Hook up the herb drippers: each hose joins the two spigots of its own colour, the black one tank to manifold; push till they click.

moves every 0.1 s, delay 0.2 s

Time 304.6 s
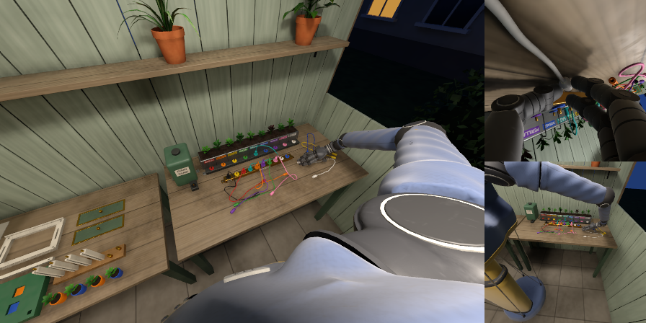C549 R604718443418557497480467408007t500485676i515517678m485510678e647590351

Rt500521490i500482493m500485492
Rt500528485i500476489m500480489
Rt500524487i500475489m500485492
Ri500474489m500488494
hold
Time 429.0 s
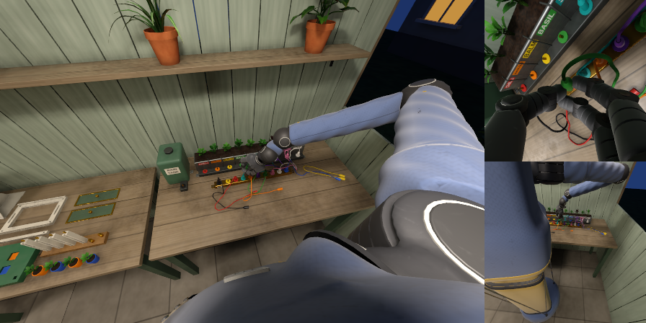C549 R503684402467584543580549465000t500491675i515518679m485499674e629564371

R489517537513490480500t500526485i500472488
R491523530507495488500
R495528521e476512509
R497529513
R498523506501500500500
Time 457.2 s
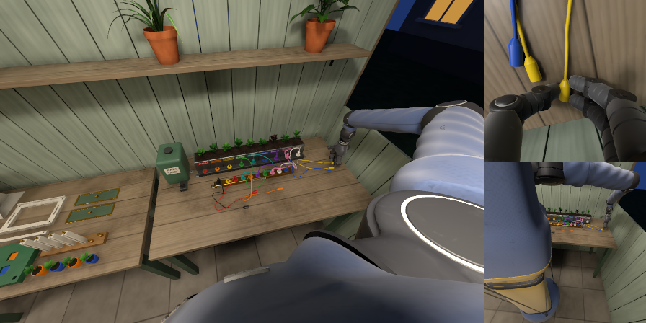C549 R663718440510599499512500599011t500482677i515514678m485517678e654571348

Rt500526486i500478490
Rt500522489i500481492m500483493
Rt500518491i500484493m500486494
Rt500515493i500487495m500488495
Rt500511495i500490496m500491497
Rt500508497i500493498m500494498
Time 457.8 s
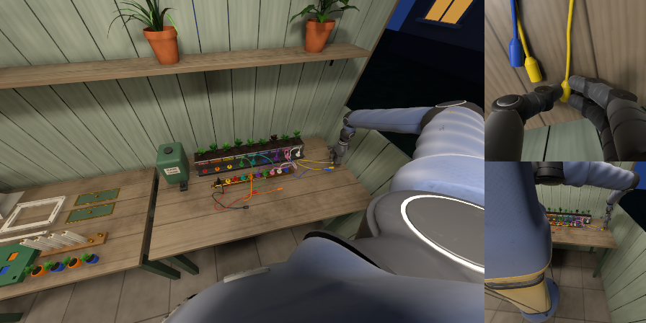C549 R663718440510599499512500599006t500486676i515514677m485515677e654571349

Rt500504499i500496499m500497499
hold
Rt500504498m500498499
Rt500504498i500496499
hold
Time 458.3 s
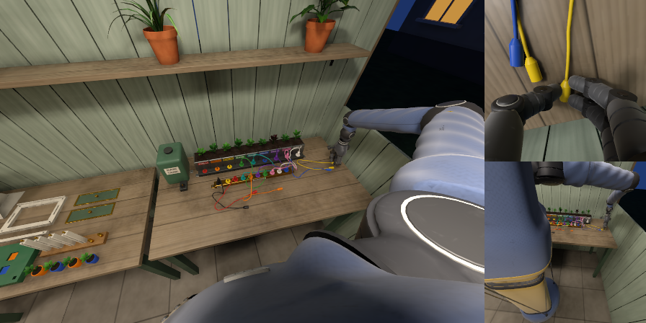C549 R663718440510599499512500599008t500484676i515514678m485515677e654571349

hold
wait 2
R499491497
R497481496
R493468492
R490457488
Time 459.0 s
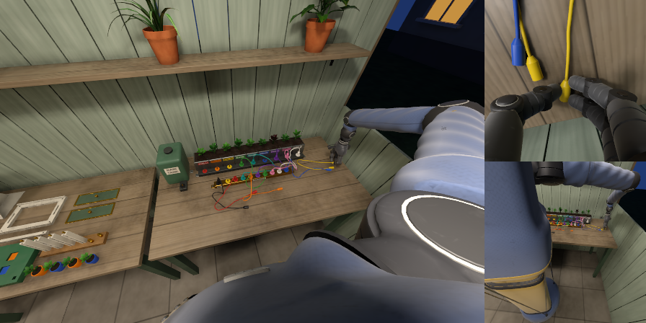C549 R662715439510599499512500599008t500484676i515514678m485516677e655569347

R485453480500497500500
R479455473499492501500
R475460467497484502500
R473466463496474502500
R471471460495465503500
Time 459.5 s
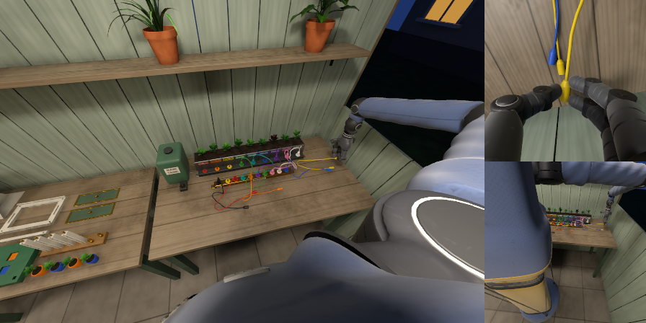C549 R653692428510599500499500600008t500484676i515514678m485516677e668560332

R469474458494458503500
R466478457494455504500
R464483457495455504500
R462488458495454504500t500502500m500498500
R459493458495454504500t500499502i500499501m500500501
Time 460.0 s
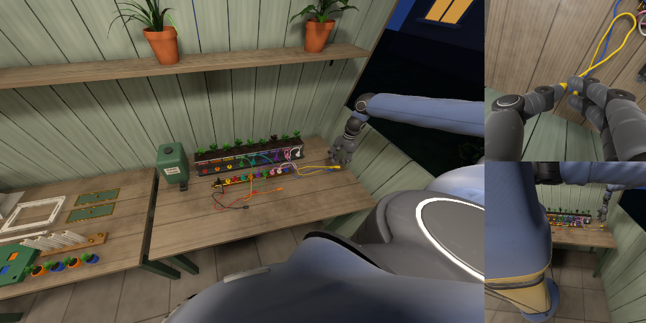C549 R636679406507600499429505570002t500488675i515511677m485514677e677555316

R457498459496454505500t500501502i500498501m500498501
R457503460497454505500t500502501i500497501m500498501
R456505461497454504500t500504500i500497500m500496500
R461504465497460504500m500496500
R478502481498478503500t500502500m500496500
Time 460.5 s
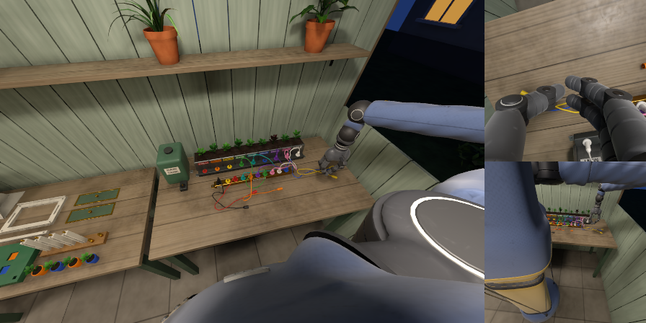C549 R614679384502600498401502490000t500490676i515508678m485511678e679554312

R494500494t500504498i500496499m500497499
Rt500515493i500488495m500490495
Rt500524487i500480490m500483491
R502497496500500500500t500518489i500485492m500487493
R506496492t500502496i500499497m500499498
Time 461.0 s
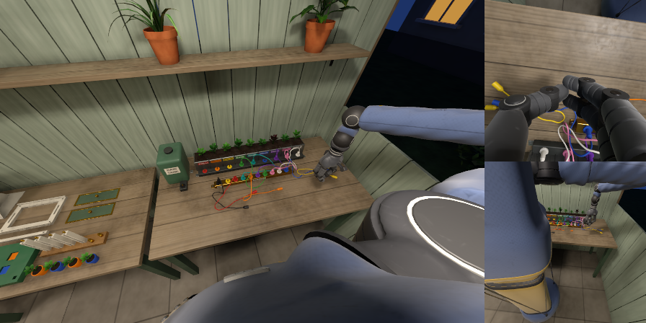C549 R608680379501600496404499471000t500496674i515505677m485506676e679554312

R515494486501500500500t500484502i500514501m500514502
R525491479t500479503i500520502m500519503
R534488472502500500500
R542486466i500510501m500509501
R544486464e515486441
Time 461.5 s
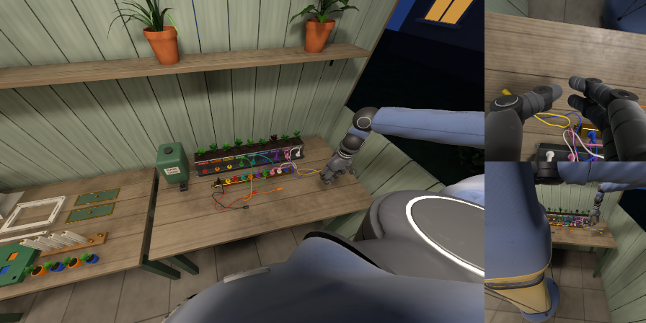C549 R620676371501600498404500471020t500478676i515521678m485521678e685550297

R542487467499500500500t500499500i500500499e511490447
R536488472i500499500
R528490477498500500500
R520492483
R513495489
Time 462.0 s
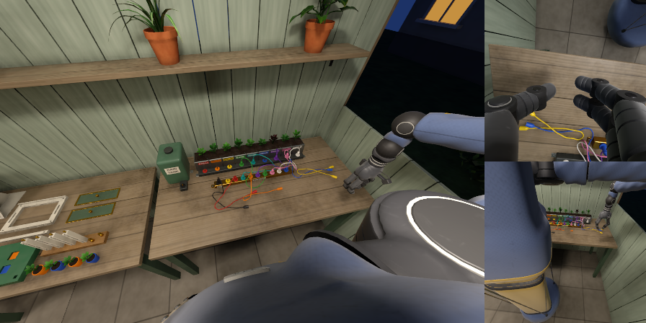C549 R641670355500600498404500471026t500475677i515523678m485524678e690543271

R507497494
R502498497
hold
hold
hold
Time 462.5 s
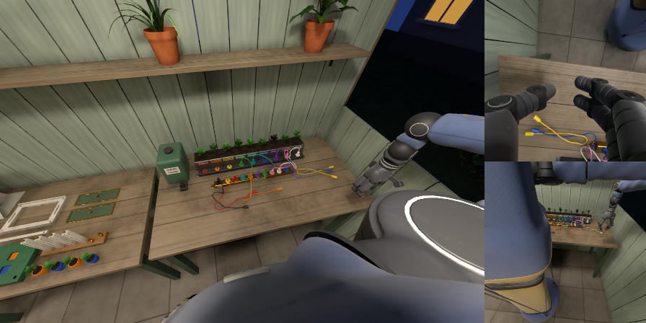C549 R645669352500600497404500471026t500475676i515523678m485524678e690541266

B501503502
B504510507
B507521514
B510532521
B513542526
B516550532
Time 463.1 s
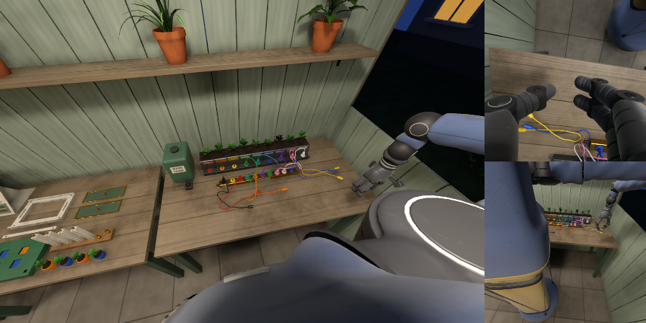C549 R643669352500600497404499471026t500475676i515523678m485524678e688541266

B517556536
B518560538
B519561539
B518559539
B517556537
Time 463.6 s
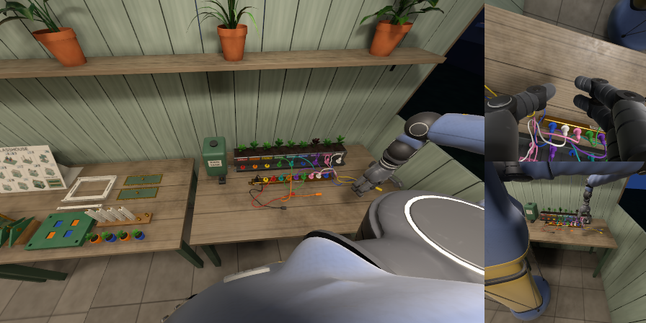C549 R645669352501600497404500471026t500475676i515523678m485524678e691541266

B516551533
B514544528
B511535523
B508524516
B504513508
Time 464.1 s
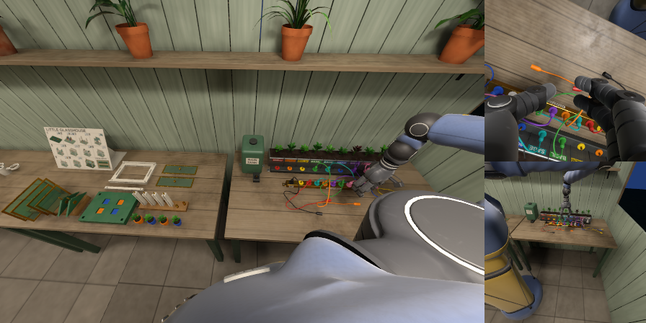C549 R646669352501600497404500471026t500475676i515523678m485524678e692541266

R502500499
hold
hold
hold
hold
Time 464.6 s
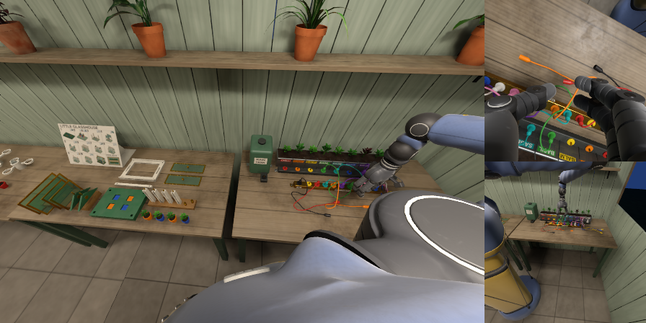C549 R645670352500600497404499471026t500475676i515523678m485524678e690541267

hold
hold
hold
hold
R507499499
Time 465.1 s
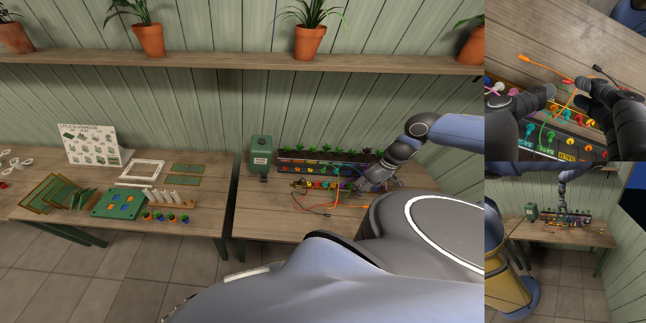C549 R645669352501600497404500471026t500475676i515523678m485524678e691541267

R516500498500501500500
R530502498499506498500
R543504498498512496500e500499497
R551504498497524493500e500502502
R556505498496535489500e500503511
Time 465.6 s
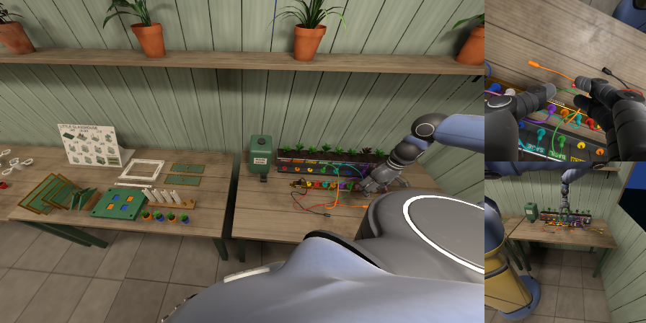C549 R658670352503600495402502480026t500475676i515523678m485524678e691539264

R557505499497541485500e499503520
R557505500498544483500e498505525
R556505499499544481500e497506529
R556505498500543479500e497509530
R557505499503543477500
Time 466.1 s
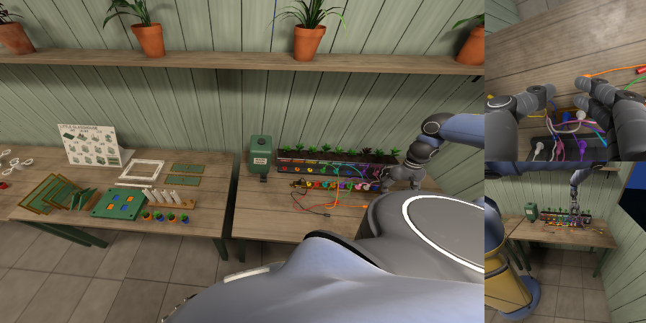C549 R690674351519596481419526552026t500475676i515523678m485524678e690541273

R558505500505542476500
R557506498506541475500
R556506499507540474500e493516535
R557505499509538473500
R557505500511537471500
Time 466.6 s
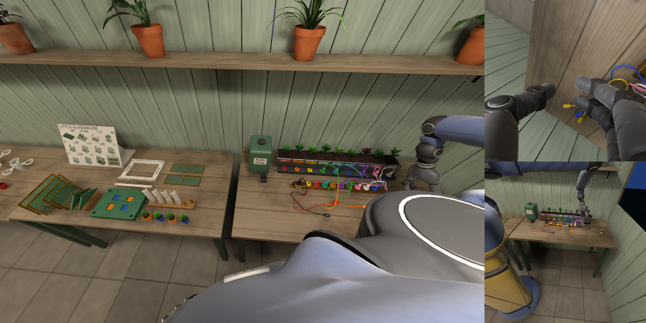C549 R723679350537587466496538592026t500475676i515523678m485524678e687547288

R557507499512536469500m500499500
R555510499513533469500
R551515500514530469500
R547520500515527470500
R539525500512520476500
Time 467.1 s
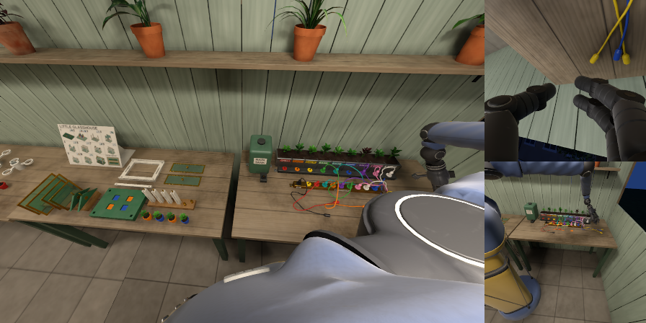C549 R755685350552571453567500574026t500475676i515523678m485523678e680556310

R533530500509514482500
R525531500507508488500
R518529499504503493500e471549532
R512523499
R506517501
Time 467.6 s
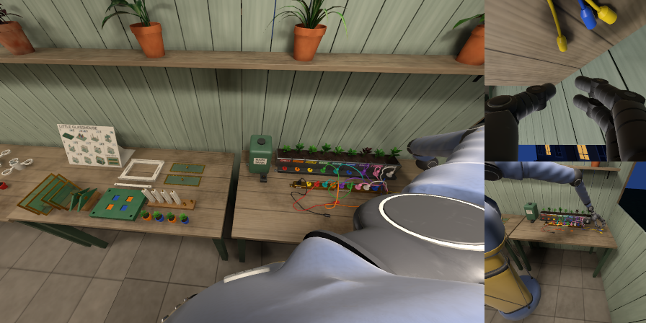C549 R773702349558562448580469552026t500475676i515523678m485523678e666577331

R502509498
R499503498
hold
hold
hold
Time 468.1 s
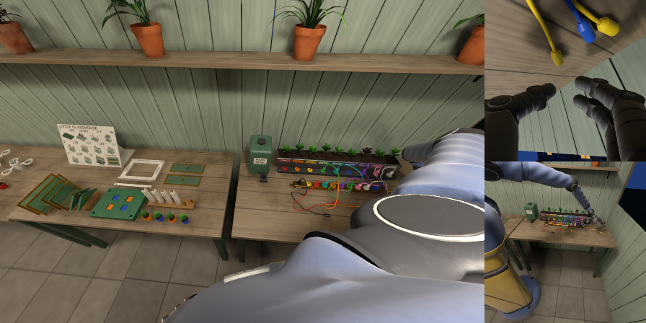C549 R775707350559562449579468553026t500475676i515523678m485523678e662584334

R498500498
R498504498501499500500
R497509499501497500500
R497512499500496500500e493523500
R497514499500495500500
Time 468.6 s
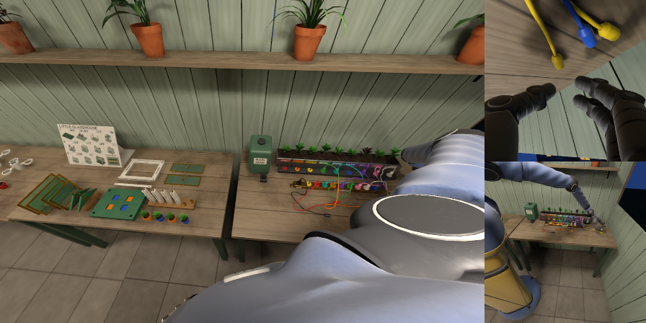C549 R775710350560563450578468554026t500475676i515523678m485523678e662585334

R499514498500496499500
R498512499
R497511499501499500500
R498506498t500504499i500496499m500497499
R498504498t500509498i500492498m500493498
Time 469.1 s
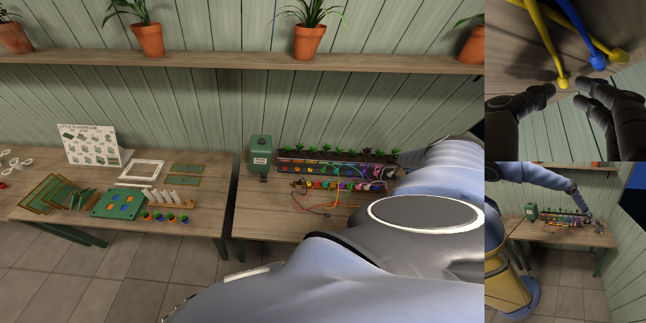C549 R775718351563562454575468558025t500476676i515523678m485523678e660591333

R499504499t500515495i500487496m500487496
Rt500522490i500481493m500481493
Rt500522489i500480492m500481492
Ri500479492m500486495
Rt500518492i500478492
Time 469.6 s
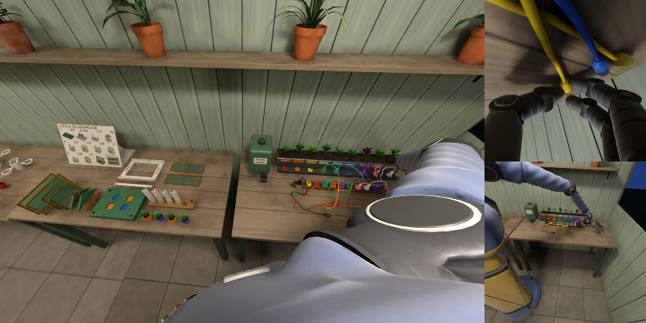C549 R775719351563562454575467558000t500489672i515516676m485505671e660593334

Ri500477491
Ri500476491m500495498
Rt500519491m500494498
hold
R498501500
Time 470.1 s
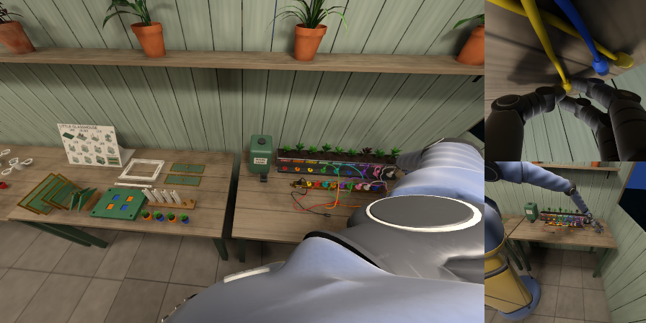C549 R775719351563562454574467558000t500489673i515516677m485501672e660593334

R497501500t500520490i500475490m500493497
R497501500
Ri500473489
R497501501
hold
R496501500
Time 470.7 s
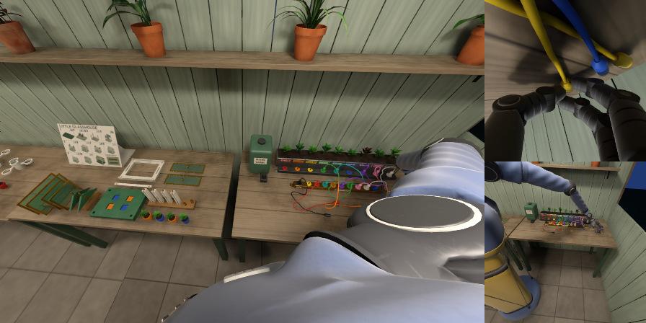C549 R775719352564562454574467558000t500490673i515516677m485501672e660593334

R496500500
R497498500
R497494500
R497489499
R498486497t500519491m500494497
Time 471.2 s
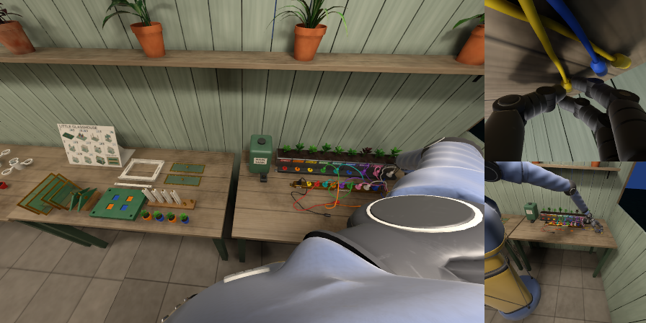C549 R774719352563562454574467558000t500490673i515516678m485501672e660591334

R498487497t500514494i500478491m500498499
R498490497t500508497i500482493m500502501
Rt500506498i500484494m500504502
hold
hold
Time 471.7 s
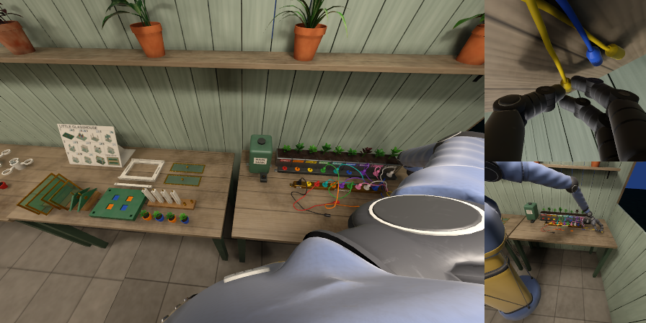C549 R774714352563563454574467558000t500488675i515516678m485503673e663585332

Rt500509496m500500501
hold
R498496497
R498496497
hold
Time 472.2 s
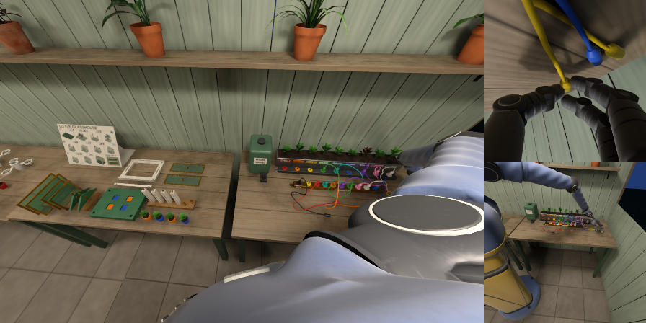C549 R774714352563562454574467558000t500488675i515516678m485504675e663585332

hold
R500490494
R501481489
R503469482500500500500t500511496i500483494m500498499
R502461477t500509496i500484494m500499499
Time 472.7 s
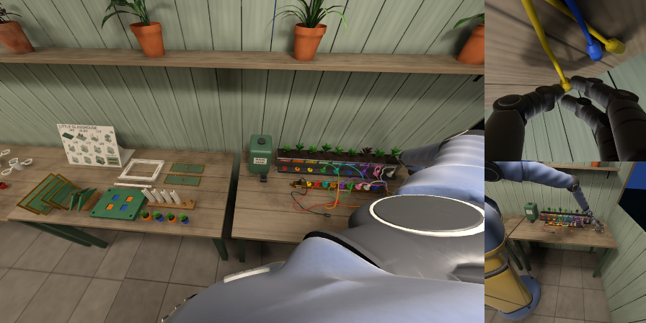C549 R774711349563562454574467558000t500488675i515516678m485504675e666580329

R497457473t500511496i500482494m500498499
R488459471t500513494i500480492m500496498
R475469473t500516492i500478490m500494497
R462482475t500519490i500476489m500493496
R451496479499498501500t500522488i500474487m500492495
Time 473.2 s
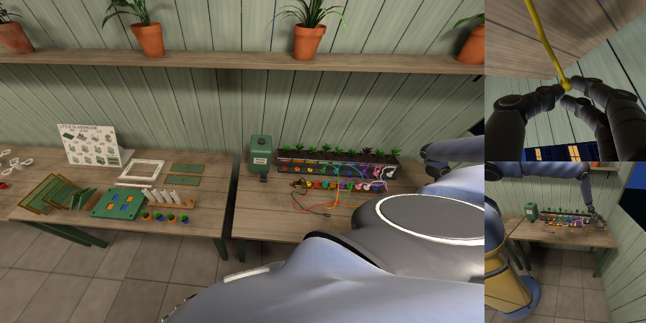C549 R769691337564563455574467559000t500488675i515516679m485502673e680555310

R445505482499494501500t500524487i500471486m500490495e506491485
R444509484500491501500e505494486
R444510484501489502500
R444510483501487503500
R445510484500485503500
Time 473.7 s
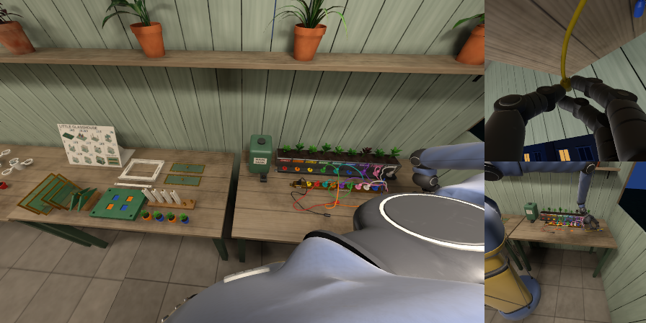C549 R741692328569564465565467568000t500489675i515516679m485499672e684546297

R444511484500485503500
R445511485501485503500e501497495
R443510486501484504500t500521489m500493496e501500497
R442509488500484504500t500522489m500492496e499502504
R439507492500484504500t500523487i500470485e498505508
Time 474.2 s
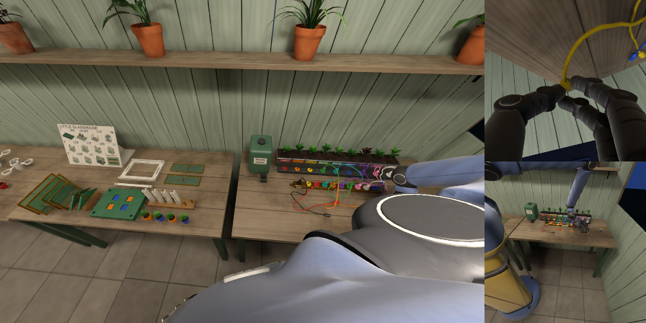C549 R711699321573567488543468584000t500489675i515516679m485499672e685543293

R437505499500483504500e498510511
R436502507500482503500t500521490i500472487m500493497
R436499515500482503500t500523488i500470485m500491495
R436496522499481504500
R435494527499481504500i500469485
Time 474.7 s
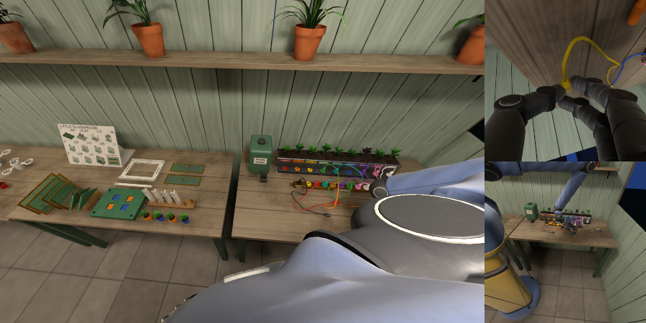C549 R677701323569572512515470594000t500489675i515516679m485499673e683549301

R434493528499480503500
R432492530499480503500
R432492530499480503500
R432492530499479503500
R435492528499480503500
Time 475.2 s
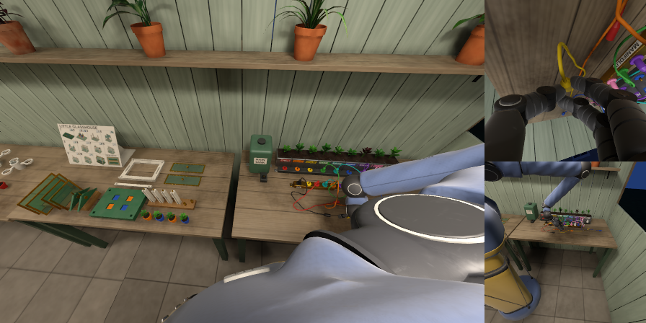C549 R641697339555576534480472594000t500489675i515516679m485499672e678560315

R439493525498483503500
R446493522497486504500
R455493519495490506500t500519491i500473487m500495497
R466494516491494510500t500518492m500495498
R472494515486497515500t500521490i500471486m500493497
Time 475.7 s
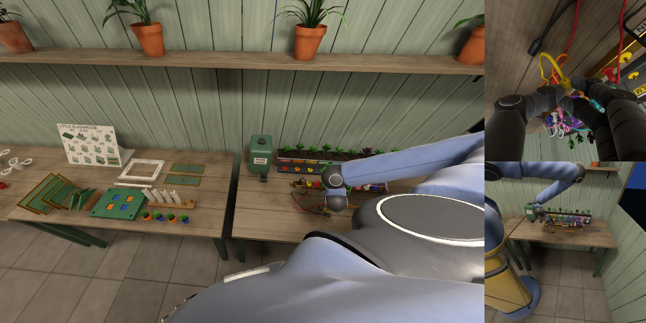C549 R612694353537582543455475586000t500489675i515516679m485499673e674565322

R476493517484498518500t500524487i500469484m500491495
R479493521483498519500m500490495
R482493524482499520500
R488493528481500521500
R495493531481500520500
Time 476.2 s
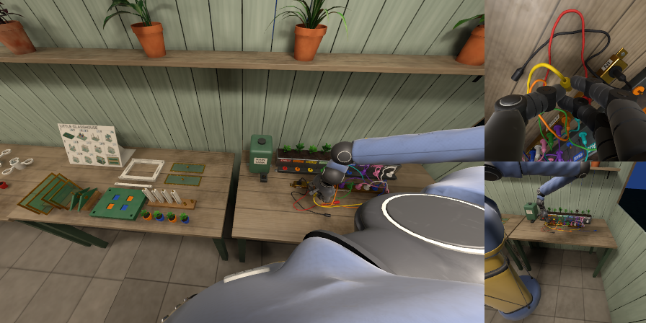C549 R598693364509598517456488589000t500489675i515516679m485499673e679555314

R504494532481501520500
R510495531481501519500
R514495530481501519500
R516498530482501519500
R516503528484501517500e481518535
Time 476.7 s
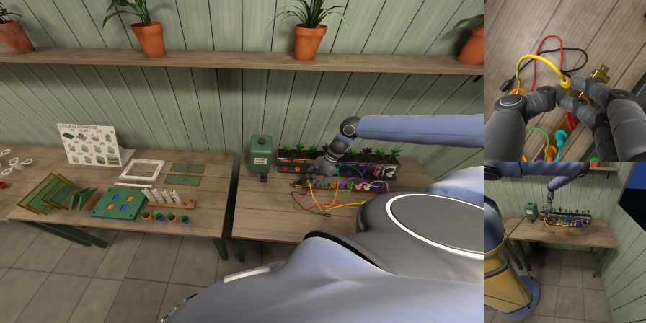C549 R599690380473594481457507590000t500489675i515516679m485499673e677557318

R514508526485500514500e474522541
R511515520490500509500e475521536
R509520515e480517528
R506518506499500501500t500523488m500492495
R502514500i500469485
